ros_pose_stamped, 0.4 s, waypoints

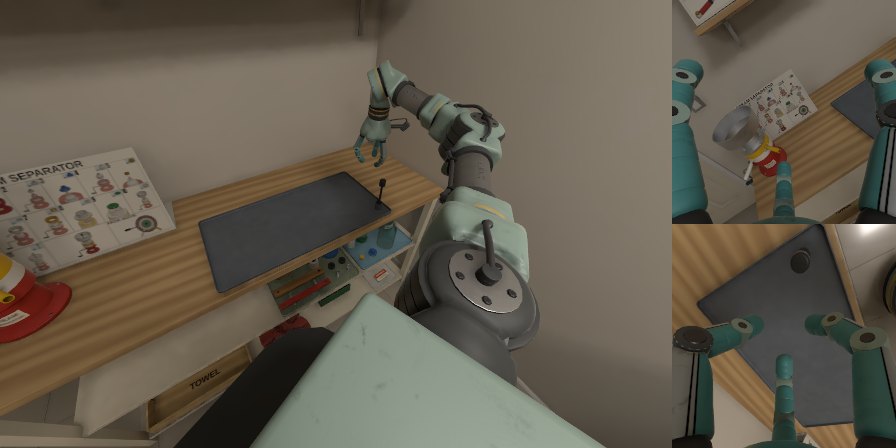R 412 -694 230, 9 -12 -99, -18 97 -13, 43, tips 0 -29 146, 26 15 147, -25 15 147. L 440 185 519, 80 -60 -9, -60 -80 3, 142, tips 0 82 147, 71 -41 147, -71 -41 147. Base. Head -52 45. Camera 74 -65 618, 43 -55 -71, -79 -62 0
right_pose: {position: {x: 0.4122, y: -0.6941, z: 0.2300}, orientation: {x: -0.094, y: 0.993, z: -0.062, w: 0.041}}
right_gripper: {position: 0.0427}
right_thumb: {thumb_x: 0.0000, thumb_y: -0.0293, thumb_z: 0.1463}
right_index: {index_x: 0.0256, index_y: 0.0150, index_z: 0.1471}
right_middle: {middle_x: -0.0251, middle_y: 0.0148, middle_z: 0.1467}
left_pose: {position: {x: 0.4402, y: 0.1847, z: 0.5185}, orientation: {x: 0.705, y: -0.222, z: 0.636, w: 0.222}}
left_gripper: {position: 0.1421}
left_thumb: {thumb_x: 0.0000, thumb_y: 0.0820, thumb_z: 0.1466}
left_index: {index_x: 0.0711, index_y: -0.0410, index_z: 0.1465}
left_middle: {middle_x: -0.0711, middle_y: -0.0410, middle_z: 0.1465}
base: {forward: 0.0000, left: 0.0000, turn_left: 0.000}
head: {pan: -0.906, tilt: 0.787}

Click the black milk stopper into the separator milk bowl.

right_pose: {position: {x: 0.3663, y: -0.7211, z: 0.1856}, orientation: {x: -0.032, y: 0.999, z: -0.001, w: 0.001}}
right_gripper: {position: 0.0425}
right_thumb: {thumb_x: 0.0000, thumb_y: -0.0285, thumb_z: 0.1463}
right_index: {index_x: 0.0255, index_y: 0.0149, index_z: 0.1472}
right_middle: {middle_x: -0.0249, middle_y: 0.0148, middle_z: 0.1467}
left_pose: {position: {x: 0.4404, y: 0.1848, z: 0.5184}, orientation: {x: 0.705, y: -0.221, z: 0.636, w: 0.223}}
base: {forward: 0.0000, left: -0.0001, turn_left: 0.000}
head: {pan: -0.905, tilt: 0.787}
